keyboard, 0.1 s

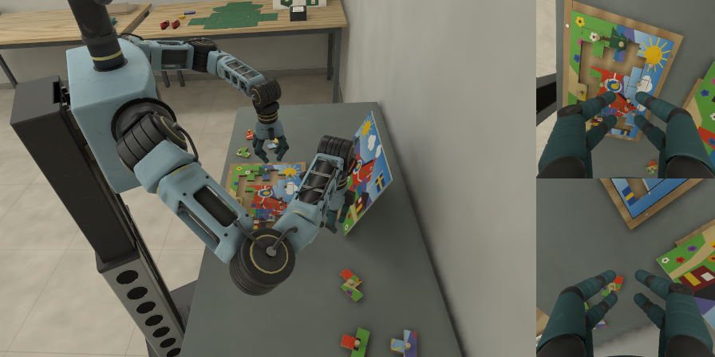R 108 692 598, 0 100 0, 59 0 81, 24, tips 18 -20 131, 19 20 131, -19 19 131, -19 -19 131. L -44 692 885, 0 100 0, 98 0 19, 24, tips 19 20 131, 19 -20 131, -19 -20 131, -19 20 131. Base. Camera 855, -5 67 74, 100 8 0

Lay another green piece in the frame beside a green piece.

R> f11 L> f12
